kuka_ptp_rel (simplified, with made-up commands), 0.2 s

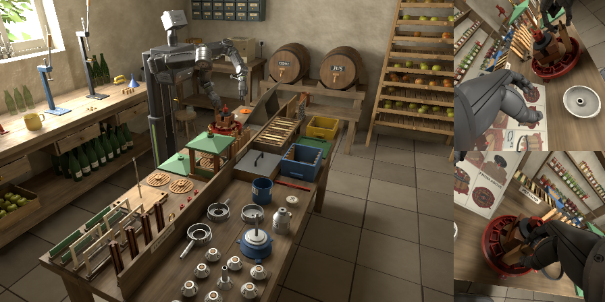R joints 104 -8 -128 124 57 -81 156, 347 31 163, 1 4 -100, 96 -27 0, 23, tips 12 21 104, 19 57 106, 5 57 105, -9 35 48, -18 34 43. L joints 99 73 -124 116 100 -32 -30, 432 244 179, 0 0 -100, -48 88 0, 47, tips 12 -9 105, 20 -68 105, 5 -69 106, -8 -34 56, -18 -33 50. Torso joints 839. Base. Camera 1334 -1715 907, -41 78 -47, 89 46 -2

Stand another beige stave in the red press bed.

R: PTP_REL {A1 2.40, A2 4.00, A3 -0.45, A4 3.58, A5 -1.18, A6 1.09, A7 -1.58}
R: GRIP(25.0)
R: SET_thumb({thumb_x 0.1, thumb_y -1.0, thumb_z 0.0})
R: SET_index({index_x 0.0, index_y 0.1, index_z 0.0})
R: SET_middle({middle_x 0.0, middle_y 1.8, middle_z 0.0})
R: SET_ring({ring_x 0.4, ring_y -1.3, ring_z 3.5})
R: SET_little({little_x -1.1, little_y 1.0, little_z 2.1})
L: PTP_REL {A1 0.00, A2 -0.06, A3 0.00, A4 -0.02, A5 -0.02, A6 0.00, A7 0.06}
L: GRIP(47.3)
